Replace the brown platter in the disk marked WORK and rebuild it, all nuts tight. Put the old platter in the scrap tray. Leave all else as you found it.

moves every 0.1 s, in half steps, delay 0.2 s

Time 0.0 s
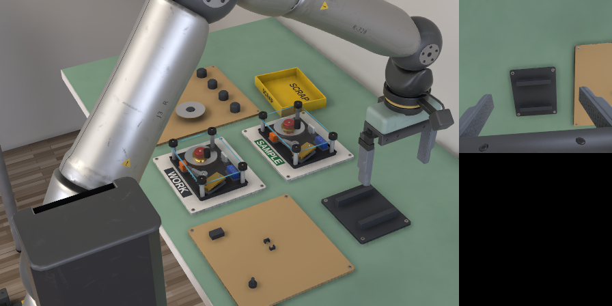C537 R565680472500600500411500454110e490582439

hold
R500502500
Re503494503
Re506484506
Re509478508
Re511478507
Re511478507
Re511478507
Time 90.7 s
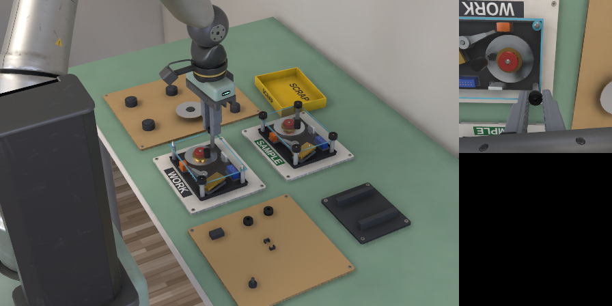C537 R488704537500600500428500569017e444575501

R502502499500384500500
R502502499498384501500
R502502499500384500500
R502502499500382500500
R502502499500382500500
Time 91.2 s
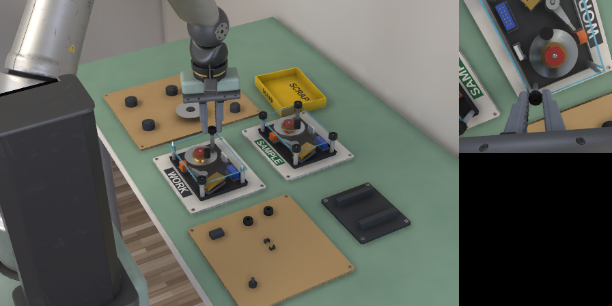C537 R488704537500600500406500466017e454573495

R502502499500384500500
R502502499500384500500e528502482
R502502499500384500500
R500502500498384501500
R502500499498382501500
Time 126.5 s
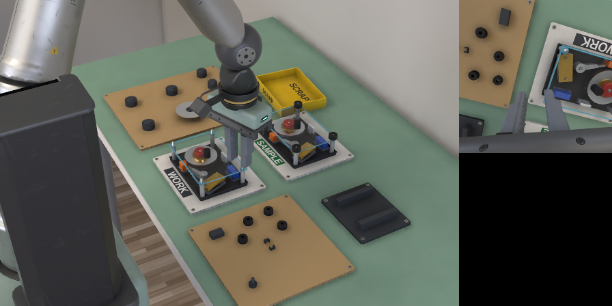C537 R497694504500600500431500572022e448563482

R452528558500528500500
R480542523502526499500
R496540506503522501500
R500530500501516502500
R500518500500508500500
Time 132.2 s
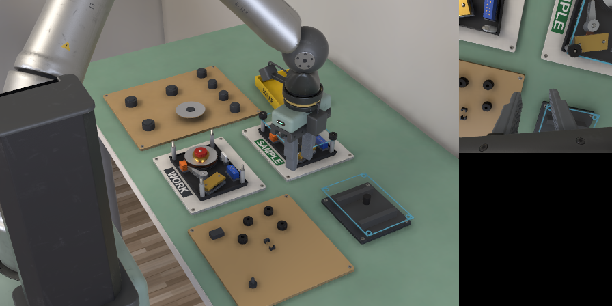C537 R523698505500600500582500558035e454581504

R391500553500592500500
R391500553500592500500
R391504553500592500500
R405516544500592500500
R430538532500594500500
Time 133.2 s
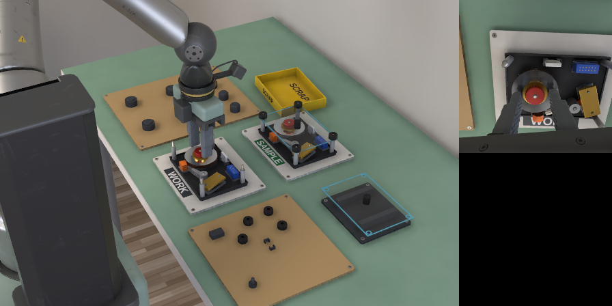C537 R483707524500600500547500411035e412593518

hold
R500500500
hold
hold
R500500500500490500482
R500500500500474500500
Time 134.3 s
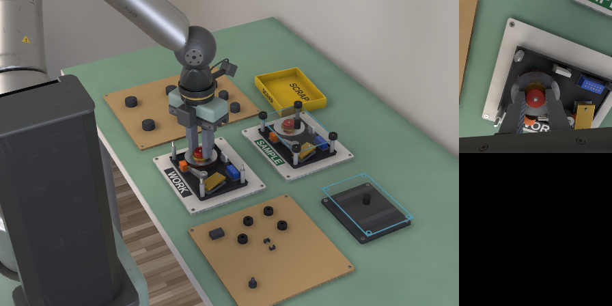C537 R483708524500600500590500457025e417588515

R500500500501382502500
R500500500501382502500
R500500500501384502500
R500500500501384502500
R500500500500382500500
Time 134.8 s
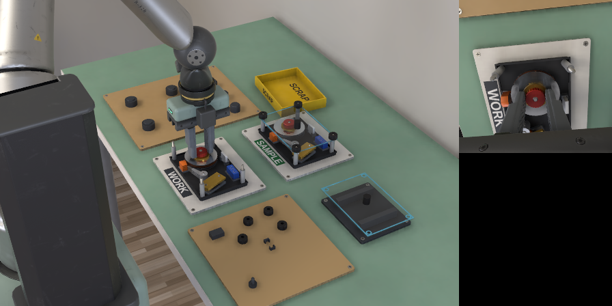C537 R483708524500600500578499563025e427579509

R500500500498382501500
R500500500498382501500
R500500500501382502500
R499500498499382503500
R499500498500382500500
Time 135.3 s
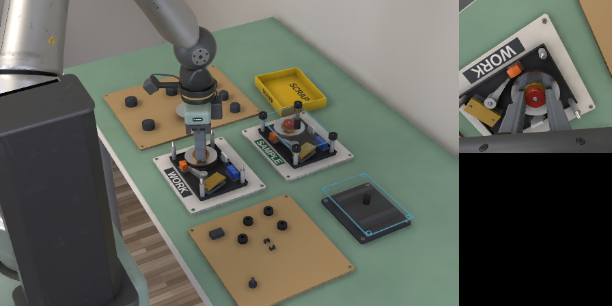C537 R483708524500600500477500597025e438574502

R499500498500384500500e529492480
R499500498498384501500
R499500498498384501500
R499500498500382500500
R499500498500382500500
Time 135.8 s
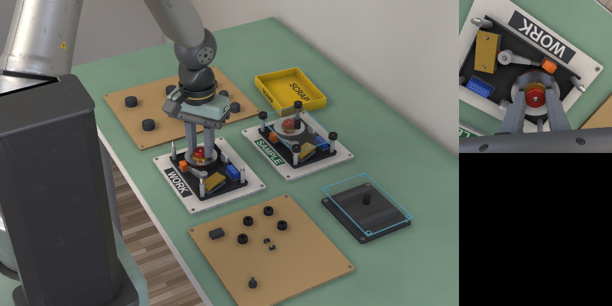C537 R483708524500600500402500522025e447571495

R499500498498384501500
R499500498498384501500
R499500498498382501500
R501500497501382502500
R502500499499384503500
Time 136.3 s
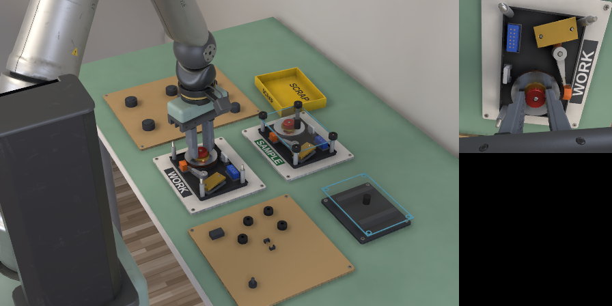C537 R483708524501600500438500421025e457570489

R502500499498384501500
R502500499500384500500
R502500499500382500500
R502500499500382500500e527504480
R502500499500390500500
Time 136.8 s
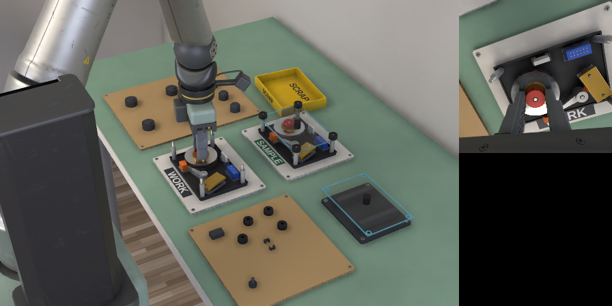C537 R483708524500600500544500410025e466571482

R500500500500434500500
R500500500500478500500
hold
hold
R500500500500510500510
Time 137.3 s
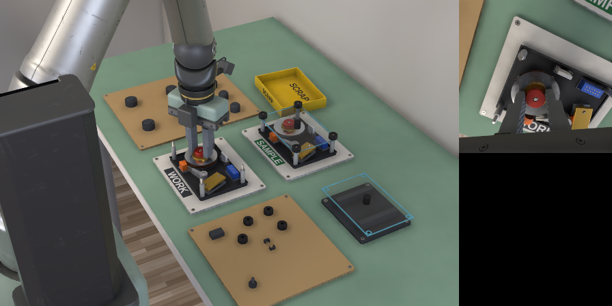C537 R483708524500600500583500445025e470571480

R500500500500526500508
R500500500500564500500
R500500500500600500500
R500500500500614500500
R500500500500618500500
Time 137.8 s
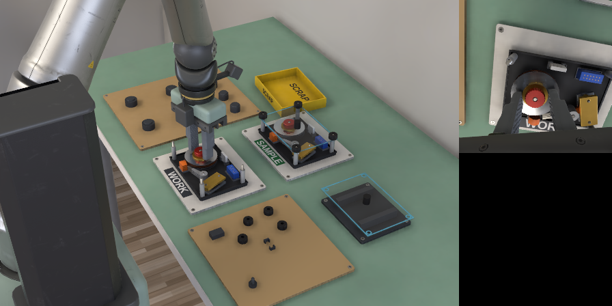C537 R483708524500600500550500413033e466571482

R500500500500618500500
R500500500499616498500
R500500500499616498500
R500500500500618500500
R500500500500618500500
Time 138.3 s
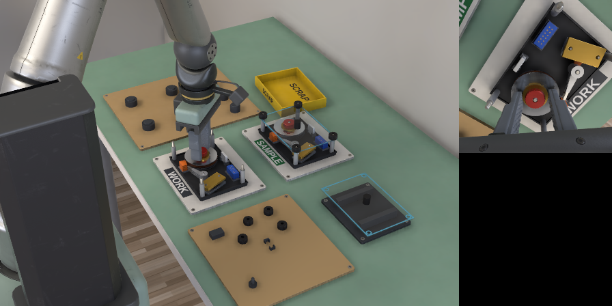C537 R483708524500600500444500417033e457570488

R500500500500616500500
R498500501500616500500
R500500500500616500500
R500502500500618500500e461508528
R500502500500618500500
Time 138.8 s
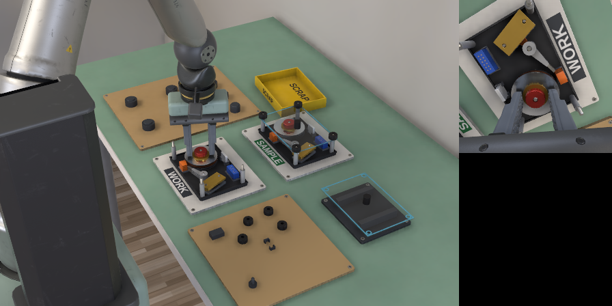C537 R483708524500600500401500515033e449571494

R500500500500616500500
R500500500500616500500
R500500500500618500500
R500500500500618500500
R500500500500618500500
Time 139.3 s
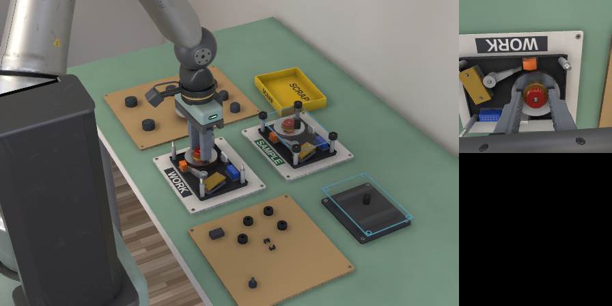C537 R483708524500600500471500596033e438574501

R500500500500616500500
R500500500500616500500
R500500500500618500500
R500500500500616500500
R500500500500616500500
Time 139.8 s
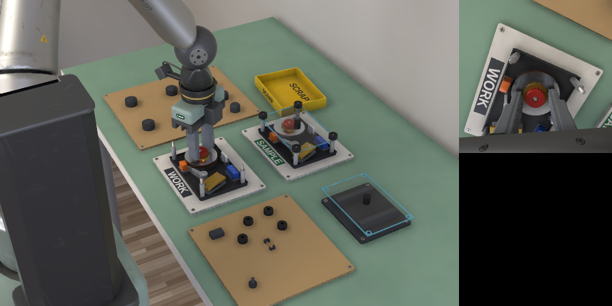C537 R483708524500600500574500568033e428579508

R500500500500618500500e455534530
R500502500499618498500
R500502500499616498500
R499500498500618500500
R500500500500618500500
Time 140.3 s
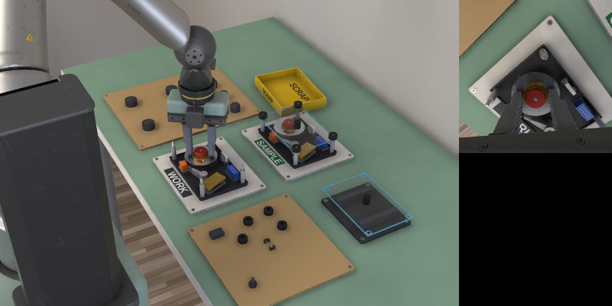C537 R483708524501600500593499464033e416588516

R500500500500610500500
R500500500500568500500
R500500500500524500500
hold
hold
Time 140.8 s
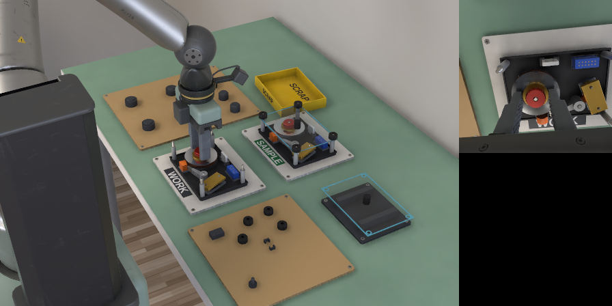C537 R483708524500600500543500410033e411594519

R499500498500488500487
R500500500500472500500
R502500499500438500500e512486492
R500500500500402500500
R500500500500384500500
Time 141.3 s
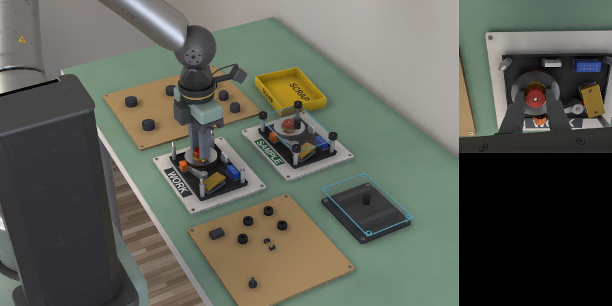C537 R483708524500600500564500423025e413592518

R500500500500382500494
R500500500500382500500
R500500500500382500500
R500500500501382502500
R500500500499382503500
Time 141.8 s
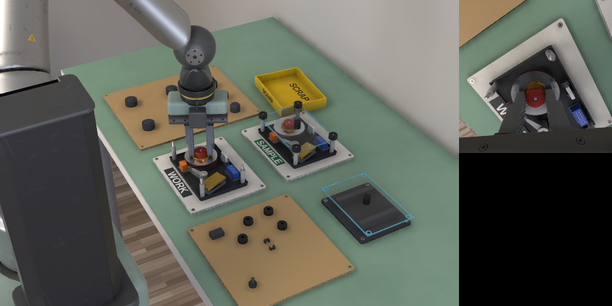C537 R483708524501600500597499522025e422583512

R500500500498382501500e535478480
R500500500500382500500
R498500501501382502500
R498500501501382502500
R498500501499384503500
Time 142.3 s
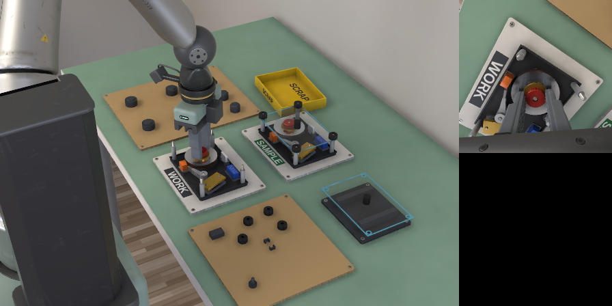C537 R483708524500600500521500598025e433576505

R499500498498384501500
R499500498500382500500
R499500498501382502500
R499500498499382503500
R499500498500382500500
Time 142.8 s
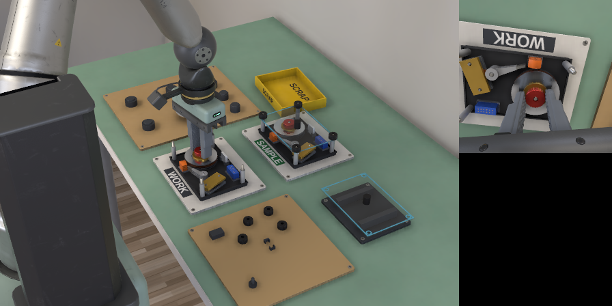C537 R483708524500600500421500562025e444572498

R499500498500382500500
R499500498498384501500e528498482
R499500498498384501500
R499500498501382502500
R501500497501382502500
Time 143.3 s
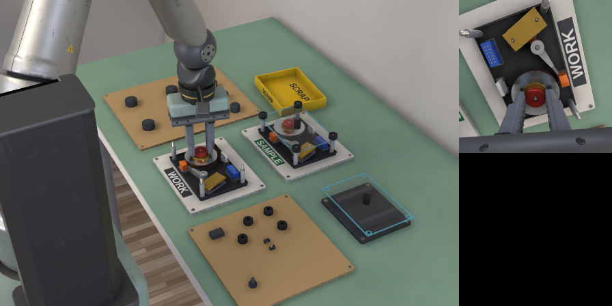C537 R483708524500600500410500456025e453570492

R501500497498384501500
R502500499498384501500
R502500499500382500500
R502500499500382500500
R502500499500384500500e528504482
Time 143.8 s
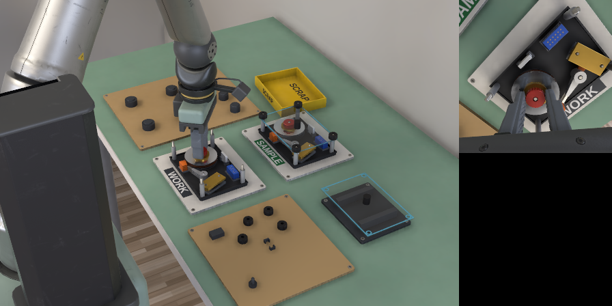C537 R483708524500600500501500400025e462570485

R502500499500384500500
R502500499500392500500
R502500499500432500500
hold
R500500500500498500500
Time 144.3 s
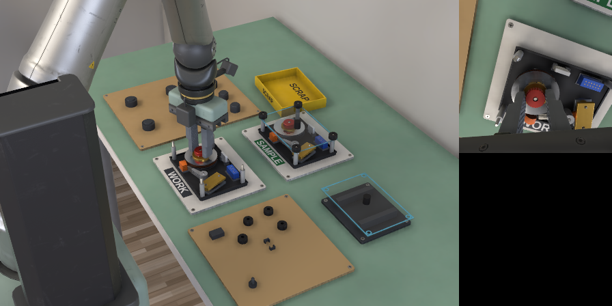C537 R483708524500600500583500443025e470571480

hold
R500500500500502500510
R502500499500510500508
R502500499500526500500
R500502500500564500500
R498502501500598500500
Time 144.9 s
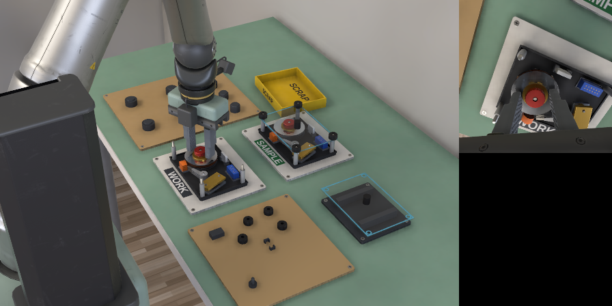C537 R483708524500600500580500440033e469571480

R498500501500614500500
R500498500500618500500
R500500500500618500500
R500500500500616500500
R500500500500618500500
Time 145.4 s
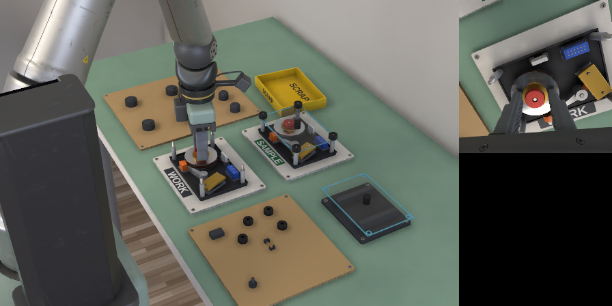C537 R483708524500600500496500400033e461570486

R500500500499618498500
R500500500498616501500
R498500501498616501500
R500500500500616500500
R500500500499616498500
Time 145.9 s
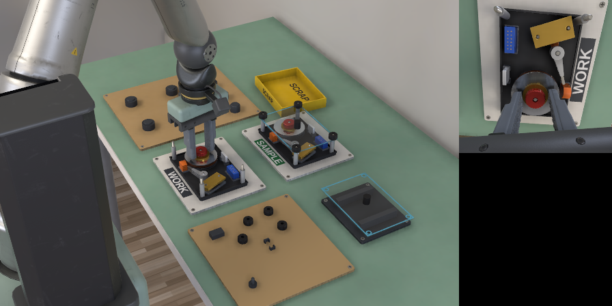C537 R483708524499600500408499460033e452570492

R500500500500618500500
R498500501500618500500
R499500498500616500500
R500500500500616500500
R500502500500618500500
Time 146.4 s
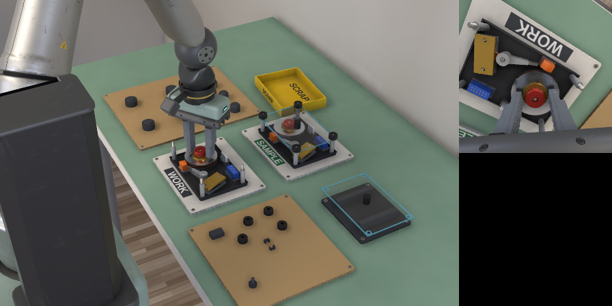C537 R483708524500600500424500565033e443572498

R500502500500616500500
R500500500500616500500
R500500500500618500500
R500500500498618501500e451526531
R500500500498616501500
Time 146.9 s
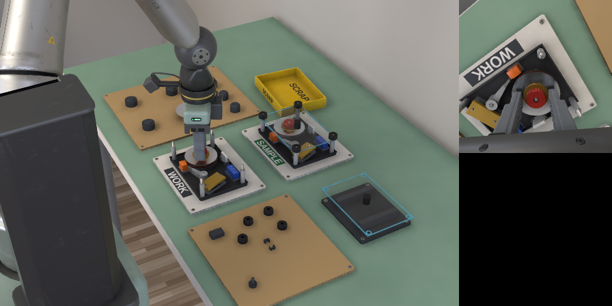C537 R483708524500600501526499597033e433576505

R501500502499616498500
R502500499499618498500
R499500498500618500500
R500500500500618500500
R500500500499618498500
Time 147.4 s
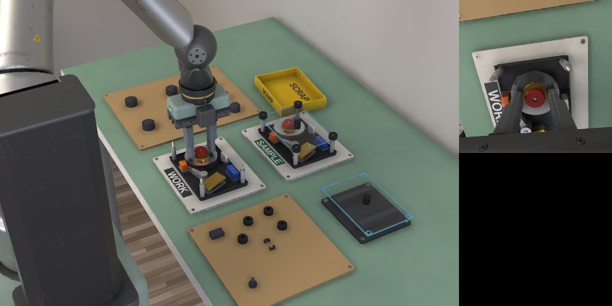C537 R483708524500600500598500519033e421584512

R500502500499618498500
R499502498500616500500
R500500500500608500500
R500500500500568500500
R500500500500524500500
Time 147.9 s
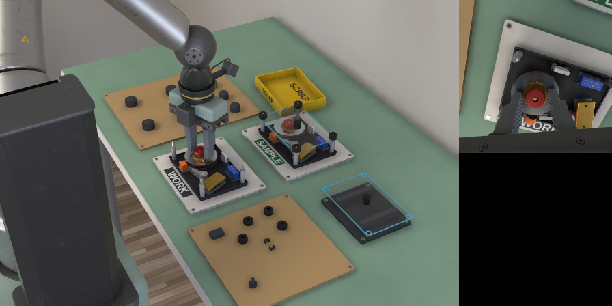C537 R483708524500600500560500420033e412592518

hold
R500500500
R500500500500498500487
R500500500500490500500
R500500500500474500500e500498500
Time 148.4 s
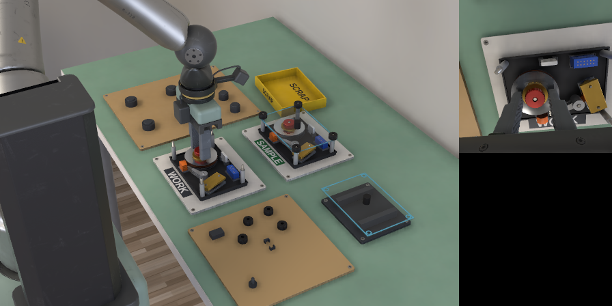C537 R483708524500600500543500410031e412593518

R500500500500438500500
R500500500500402500500
R500500500500386500494
R500500500500382500500
R500500500500380500500
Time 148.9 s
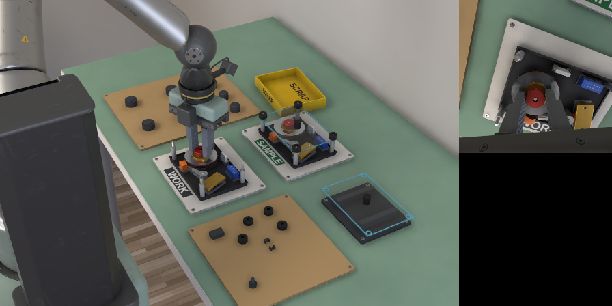C537 R483708524500600500590500457025e416588516

R500500500501382502500
R500500500501382502500
R500500500501382502500
R500500500500382500500
R500500500500384500500e535480478
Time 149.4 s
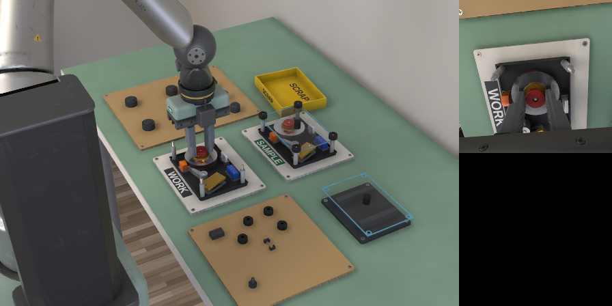C537 R483708524500600500578499563025e427579508

R500500500500382500500
R500500500498382501500
R500500500499382503500
R500500500499384503500
R500500500500382500500
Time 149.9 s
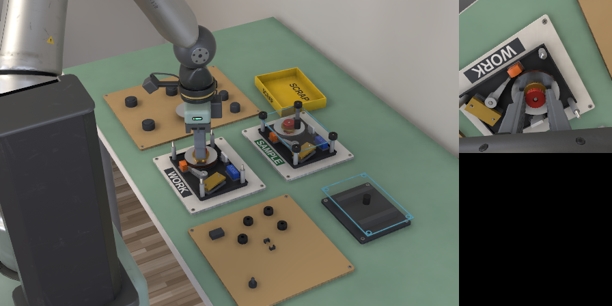C537 R483708524500600500477500597025e438574502

R500500500500382500500
R500500500501384502500
R500500500501382502500
R500500500500382500500
R500500500500384500500
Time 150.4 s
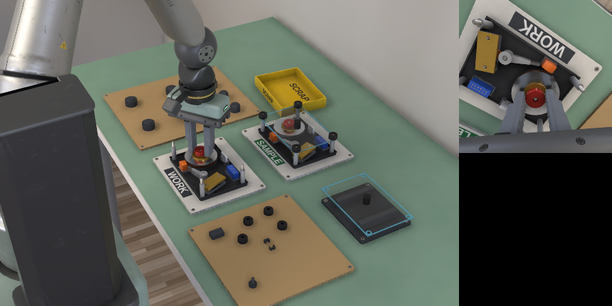C537 R483707524500600500402500522025e448571495

R500500500501384502500
R500500500501382502500
R500500500500382500500
R500500500500384500500
R500500500500384500500e527500480
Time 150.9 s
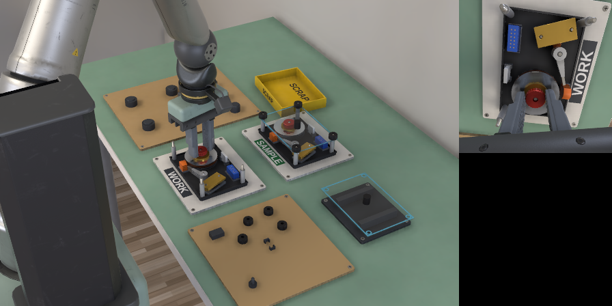C537 R483707524500600500438500421025e457570488

R500500500501382502500
R500500500501384502500
R500500500500384500500
R500500500500382500500
R500500500500390500500
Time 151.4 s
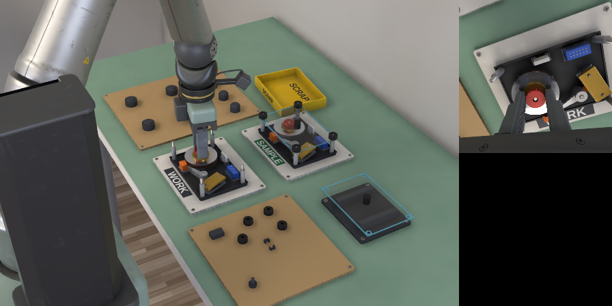C537 R483707524500600500544500410025e466570482

R500500500500434500500
R500500500500478500500
hold
hold
R500500500500510500510
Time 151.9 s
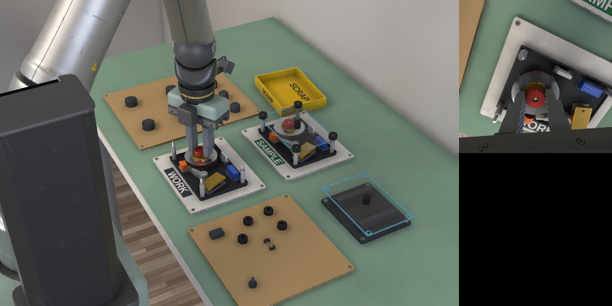C537 R483707524500600500583500444025e470571479

R500500500500526500508
R500500500500562500500
R500500500500598500500
R500500500500614500500e461494528
R500500500500618500500
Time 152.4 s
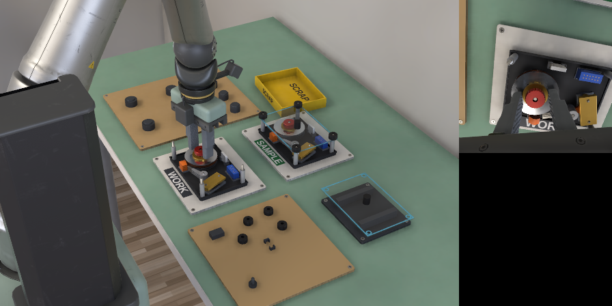C537 R483707524500600500550500413033e467570482

R500500500500618500500
R500500500500616500500
R500500500498616501500
R500500500498616501500
R500500500499616498500
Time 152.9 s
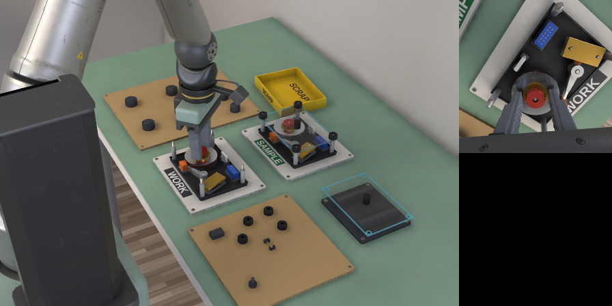C537 R483707524500600500444500417033e458570488

R500500500499616498500
R498500501500616500500
R500500500500618500500
R499500498500616500500
R499502498500616500500
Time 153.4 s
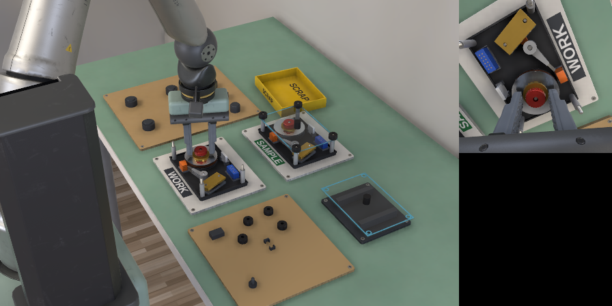C537 R483707524500600500401500514033e448571494

R500502500500616500500
R501500502500616500500
R500500500500618500500e455516530
R500500500500618500500
R498500501500616500500
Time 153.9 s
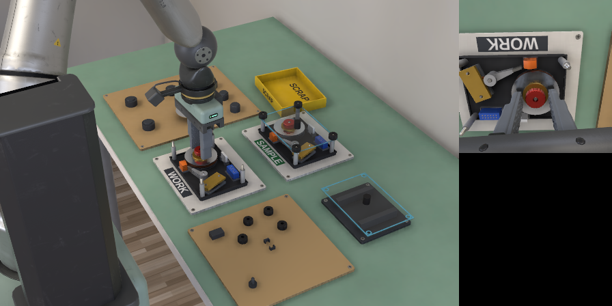C537 R483707524500600501470499595033e438573501

R500500500500616500500
R500500500498616501500
R500500500500616500500
R500500500499616498500
R499500498500618500500
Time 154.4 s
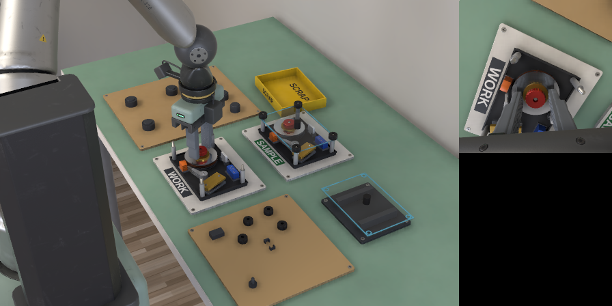C537 R483707524500600500572500570033e427579508

R500500500500618500500
R502500499500616500500
R500500500499616498500
R500502500499610498500
R500502500500568500500
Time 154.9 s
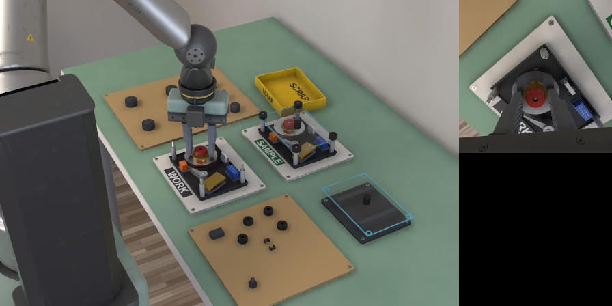C537 R483707524500600500594500466033e417587515

R500500500500524500500
hold
hold
R500500500500488500484
R500500500501472502500
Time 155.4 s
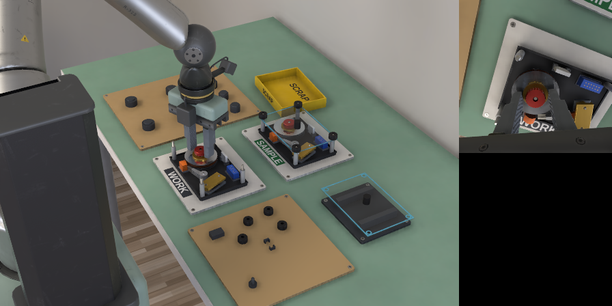C537 R483707524501600500579499439033e414589516

R500500500501438502500e516488492
R500500500500402500500
R500500500500386500500
R500500500500382500490
R500500500500382500500
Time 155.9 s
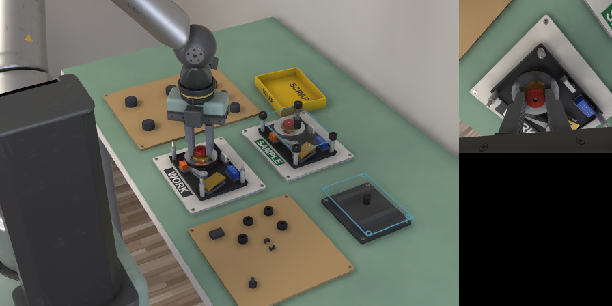C537 R483707524500600500600500502025e420585513

R500500500500382500500
R500500500500382500500
R500500500498382501500
R500500500500384500500
R500500500501384502500
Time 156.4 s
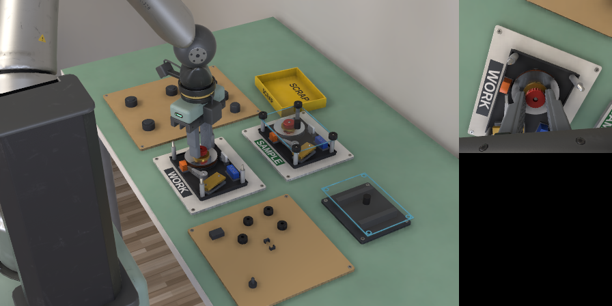C537 R483707524501600500541500591025e431577506

R500500500499382503500
R500500500500382500500
R500500500500382500500
R500500500498384501500
R500500500500384500500
